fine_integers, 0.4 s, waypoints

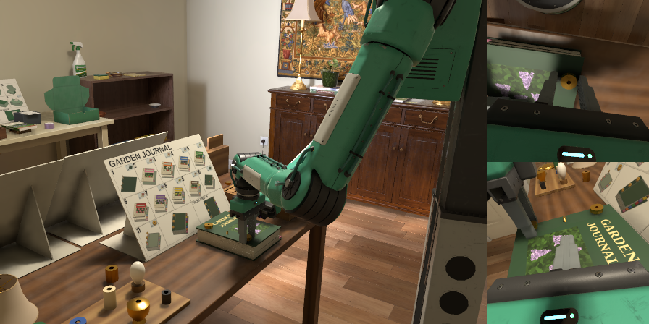R 456 -36 60, 39 87 -31, 91 -41 -1, 0. L 419 53 61, -1 -1 -100, 32 95 -1, 33. Base. Camera 131 1123 612, 26 -92 -29, -96 -28 3
45626,-3617,5989,-17898,-11523,-12904,0,41878,5294,6072,-5029,-30907,149,3281,0,0,0

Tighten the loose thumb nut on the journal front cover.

45358,-3953,4298,-18361,-11742,-12501,6,41894,5225,6014,8742,-30038,114,3280,-3,5,3
